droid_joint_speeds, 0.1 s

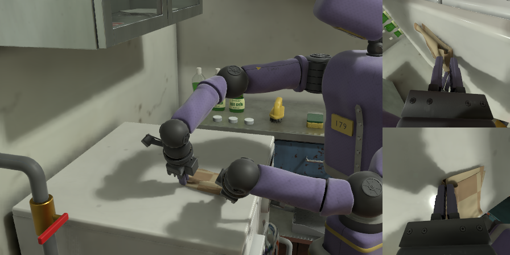R joints 99 19 -121 52 101 -94 -94, 431 -211 872, -29 -36 -89, -77 -47 44, 2. L joints 62 10 -58 70 96 -78 -13, 368 -93 881, -31 -70 -64, 72 26 -64, 12. Torso joints 325. Camera 813 580 1358, -42 -83 -37, -89 46 -2

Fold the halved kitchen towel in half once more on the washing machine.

[0.00, 0.00, 0.00, 0.00, 0.00, 0.00, 0.00, 1.00, 0.22, 0.14, 0.10, 0.13, 0.08, -0.23, 0.16, 0.83, 0.000]
